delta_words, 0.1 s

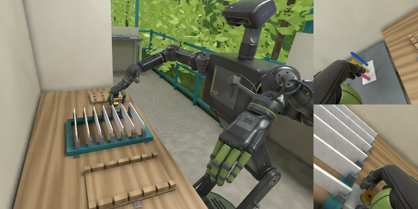R -194 523 1066, 0 100 0, -93 0 -38, 34, tips 15 23 124, 24 70 126, 6 74 126, -10 41 65, -22 38 59. L 192 327 376, 0 100 0, 81 0 59, 96, tips 15 12 123, 21 -106 124, 4 -106 125, -13 -107 122, -28 -104 102. Base. Camera 1434, 3 43 90, 100 -7 0

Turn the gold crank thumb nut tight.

R right 4 down 1 away 4 tipaway 0 close 2t500500500i500500500m500496499r500500501l500501501 L right 0 B500500500
